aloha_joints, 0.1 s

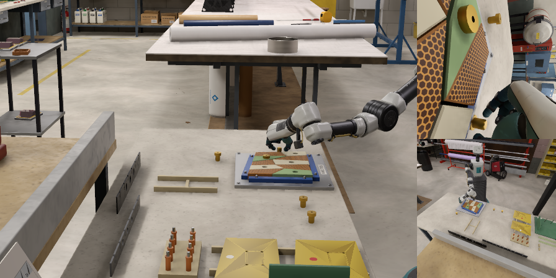R joints 65 5 37 -51 -92 32, 614 -423 809, -53 -41 -74, 61 -79 0, 16, tips 16 25 124, 15 68 125, 6 43 72, -10 40 64, -21 40 58. Torso joints 210. Base. Camera 2216 1224 1473, -59 -76 -27, -79 61 1
[1.138, 0.081, 0.648, -0.896, -1.603, 0.550, 0.16, 0.016, 0.025, 0.124, 0.015, 0.068, 0.125, 0.006, 0.043, 0.072, -0.010, 0.040, 0.064, -0.021, 0.040, 0.058, 0.210, 0.000, 0.000, 0.000]

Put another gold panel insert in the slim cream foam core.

[1.135, 0.082, 0.637, -0.894, -1.593, 0.561, 0.17, 0.015, 0.025, 0.124, 0.016, 0.067, 0.125, 0.006, 0.044, 0.074, -0.010, 0.041, 0.065, -0.021, 0.039, 0.059, 0.210, 0.000, 0.000, 0.000]
